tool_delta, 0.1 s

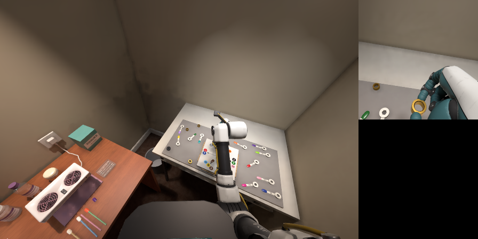R 220 555 462, -36 89 28, 61 0 79, 9, tips 18 30 107, 18 63 108, 7 45 64, -10 42 58, -22 41 52. Base. Camera 1516, 0 72 70, 100 0 0

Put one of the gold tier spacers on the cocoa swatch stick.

R477469454504499493491t501503498i501495498m500500500r500500500l500500500 B500500500
